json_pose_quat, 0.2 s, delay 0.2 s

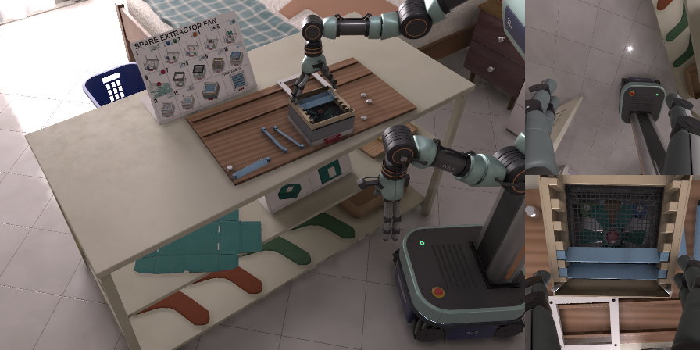R 613 -287 126, -7 16 -98, 89 46 1, 126, tips 0 -84 141, 12 82 142, -12 83 141. L 512 318 192, 0 0 -100, 0 -100 0, 126, tips 0 75 145, 12 -74 147, -12 -74 147. Base. Camera 846 1162 1214, -2 -70 -71, -100 5 -2
{"right": {"position": [0.613, -0.287, 0.126], "rotation": [0.072, -0.519, -0.851, -0.050], "gripper": 0.126, "thumb": [0.000, -0.084, 0.141], "index": [0.012, 0.082, 0.142], "middle": [-0.012, 0.083, 0.141]}, "left": {"position": [0.512, 0.318, 0.192], "rotation": [0.000, 1.000, 0.000, -0.001], "gripper": 0.126, "thumb": [0.000, 0.075, 0.145], "index": [0.012, -0.074, 0.147], "middle": [-0.012, -0.074, 0.147]}, "base": [0.000, 0.000, 0.000]}

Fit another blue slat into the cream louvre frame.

{"right": {"position": [0.613, -0.287, 0.145], "middle": [-0.012, 0.082, 0.142]}}
